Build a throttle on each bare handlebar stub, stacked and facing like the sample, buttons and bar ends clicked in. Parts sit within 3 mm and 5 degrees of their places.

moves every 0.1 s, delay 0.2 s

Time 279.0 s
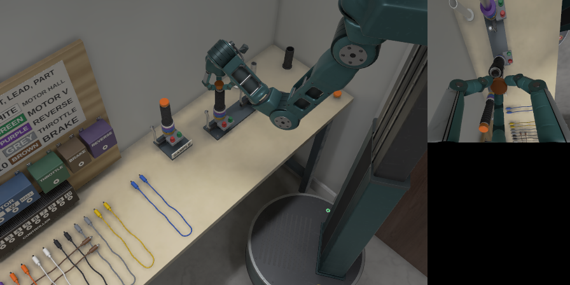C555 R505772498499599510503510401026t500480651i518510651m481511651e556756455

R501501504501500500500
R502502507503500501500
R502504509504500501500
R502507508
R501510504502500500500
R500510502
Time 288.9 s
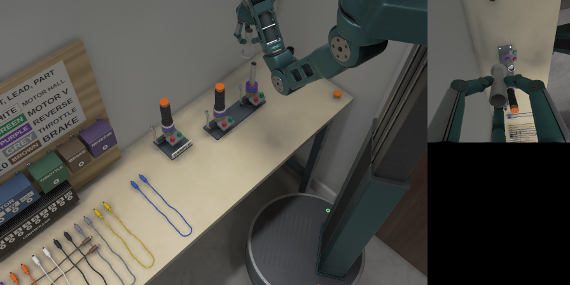C555 R531759538500600501511501401021t500481651i516509651m485509651e559749482

Ri484489491
R500500500i484489491m515490492
Ri484489491m515490492
Ri484489491m515490492
Ri484489491m515490491
Ri484489491m515490491
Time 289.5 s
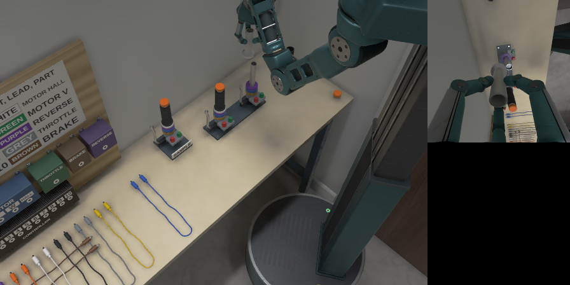C555 R531758537500600500511500401021t500481651i516509651m484509652e558748482

Rt500514494i484489491m515490491
Ri484489491m515490491
R501500499i484489491m515490491
R503501496i484488491m515490491
R508502491i484488491m515490491
R511504487i484488491m515490491
R511507487501501500500i484488490m515490491
R509511490i484488490m515490491
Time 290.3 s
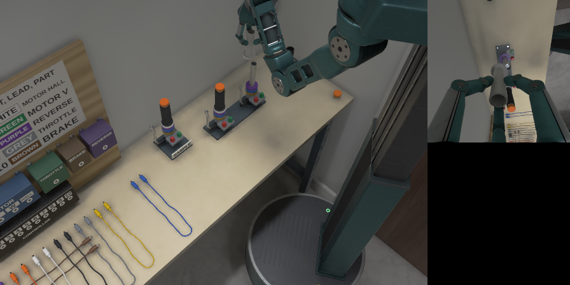C555 R533758535500600500511500401021t500481652i516510651m484509652e560749481

R505511494i484488490m515490491
R501510498i485488490m515490491
R500510500i485488491m515490491
R500512501t500514493i485488491m515490491
R500519500i485488491m515490491
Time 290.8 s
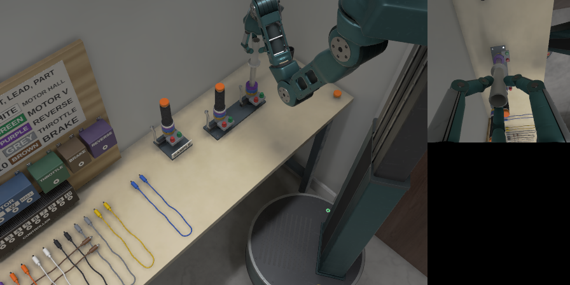C555 R536763531500600501510501400021t500481652i516509651m484509652e564753475

R500525500i485488491m515490491
R500533499i485488491m515490491
R500537500i485488491m515490491
R500536500i485488491m515490491
R500531500i485488491m515490491
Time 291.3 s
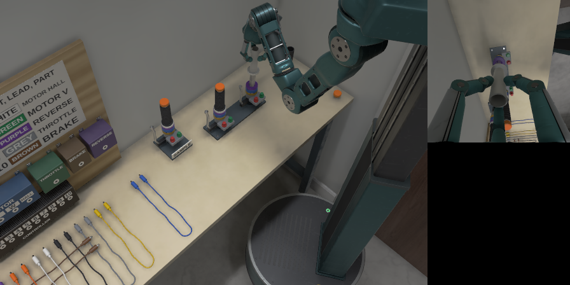C555 R536775531500600501510501400021t500481652i516509651m484509652e568757469

R500523500i485488491m515490491
R500516500i485488491m515490491
R500509500i485488491m515490491
R500504500i485488490m515490491
R500502500i485488490m515490491
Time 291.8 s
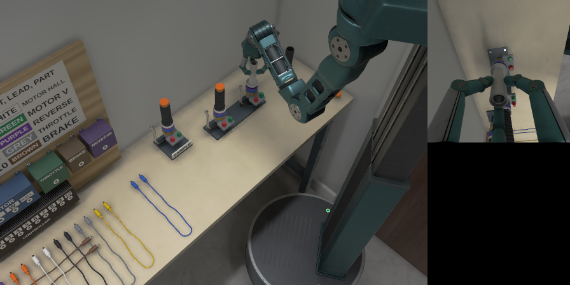C555 R536790531500600501510501400021t500481651i516510651m484509652e572759463

Ri485488490m515490491
Ri485488491m515490491
Ri485488491m515490491
Rt500510495i489490494m511492494
R500501500t500503498i496497498m504497498
Rt500499500i501500500m499500500
R500500500t500499500
Rt500498500i501501500m499501500
Rt500498500i502501500m498501500
Rt500494500i505503500m494504500
Ri506503500m494504500
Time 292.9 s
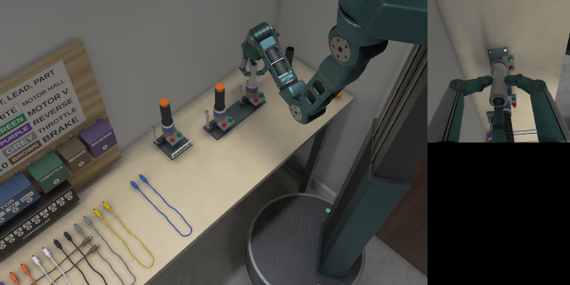C555 R536791531500600501510501400025t500479652i518511652m483510652e572759463

Rt500496501i504502501
Rt500498501i502501501
R500499500m499501501
R500496500
R500489500
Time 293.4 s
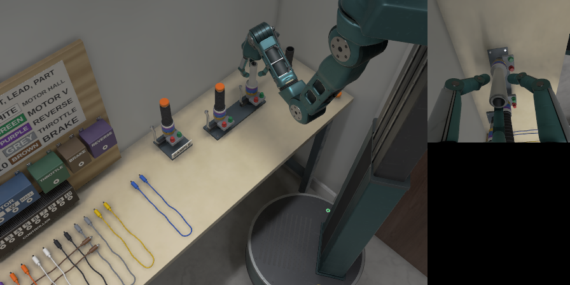C555 R536791531500600501510501400038t500473652i524514652m476514652e572759463

R500483500
R500478500
R500477500
R501480502
R503484505
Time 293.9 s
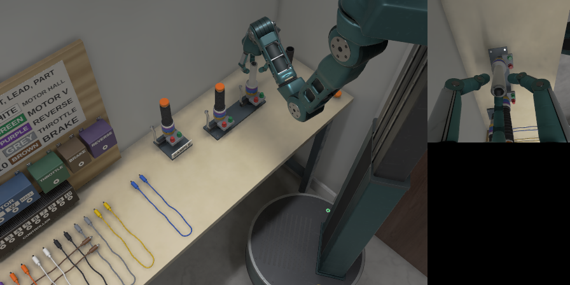C555 R536784531500600501510501400039t500472652i524514653m476514653e571758465

R507488512501500499500
R512490520
R518495528503501497500
R523500535504502496500
R526510537505503495500
